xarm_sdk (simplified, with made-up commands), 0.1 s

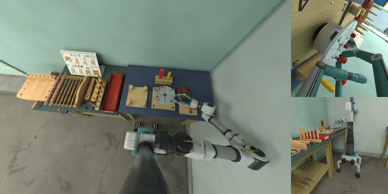R 418 -247 973, 34 89 -31, 6 31 95, 42, tips 0 53 154, 12 5 198, -15 6 198. Base. Camera 61 -6 1852, 36 4 -93, 11 -99 -1
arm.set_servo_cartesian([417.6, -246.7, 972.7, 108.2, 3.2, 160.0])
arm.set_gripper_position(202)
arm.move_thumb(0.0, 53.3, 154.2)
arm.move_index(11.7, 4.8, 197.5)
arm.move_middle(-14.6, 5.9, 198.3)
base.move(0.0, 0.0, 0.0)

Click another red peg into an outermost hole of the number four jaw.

arm.set_servo_cartesian([418.1, -241.2, 965.0, 100.6, 0.8, 156.0])
arm.set_gripper_position(132)
arm.move_thumb(0.0, 53.9, 154.1)
arm.move_index(4.5, 3.1, 195.2)
arm.move_middle(-8.2, 4.4, 196.3)
